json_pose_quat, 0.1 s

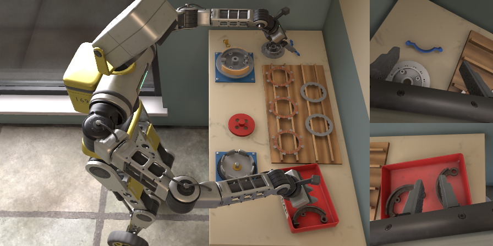R 697 -128 123, 59 31 -74, 47 -88 0, 27. L 537 591 86, 59 31 -74, 47 -88 0, 104. Base. Camera 483 -820 1435, -16 54 -82, 97 25 -2
{"right": {"position": [0.697, -0.128, 0.123], "rotation": [0.086, -0.906, -0.226, -0.349], "gripper": 0.027}, "left": {"position": [0.537, 0.591, 0.086], "rotation": [0.087, -0.906, -0.224, -0.348], "gripper": 0.104}, "base": [0.000, 0.000, 0.000]}

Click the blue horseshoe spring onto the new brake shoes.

{"right": {"rotation": [0.086, -0.906, -0.226, -0.348]}, "left": {"position": [0.561, 0.618, 0.064], "rotation": [0.095, -0.891, -0.225, -0.384]}}
